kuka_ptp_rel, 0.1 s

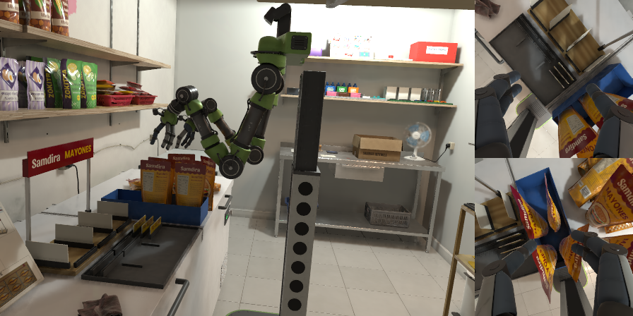R joints -20 5 135 22 -95 126, 495 -58 1210, 43 -7 -90, -24 -97 -4, 53, tips 0 -36 146, 12 35 147, -12 35 147. L joints 1 12 138 16 -107 136, 510 240 1253, 26 27 -93, 71 -70 -1, 102, tips 0 61 145, 12 -59 147, -12 -59 147. Torso joints 798. Base. Camera 12 1744 1477, 11 -98 -17, -99 -12 6

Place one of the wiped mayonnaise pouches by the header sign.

R: PTP_REL {A1 -2.35, A2 -0.44, A3 0.07, A4 0.68, A5 -0.86, A6 -0.19}
R: GRIP(54.0)
L: GRIP(102.8)
